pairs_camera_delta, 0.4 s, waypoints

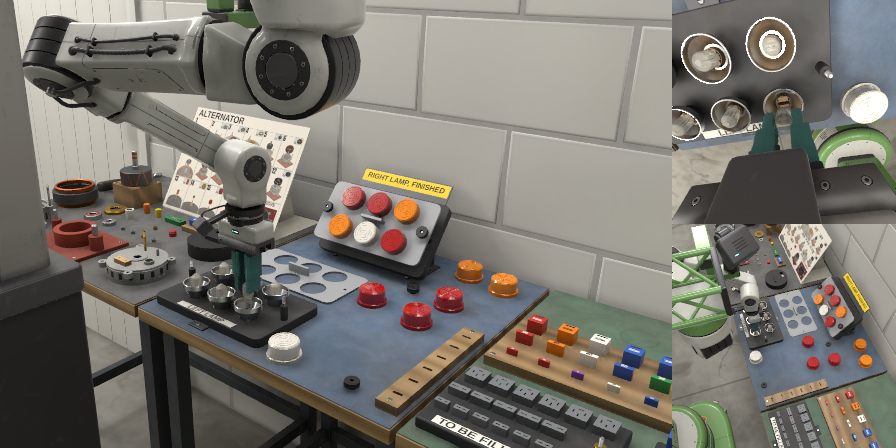R -162 108 1211, -2 94 35, 79 23 -58, 18. Base. Camera 613, 2 -94 -35

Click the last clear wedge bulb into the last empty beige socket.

position x=+0 y=+20 z=+7 grip=-17 | base forward=+0 left=+0 turn_left=+0.0
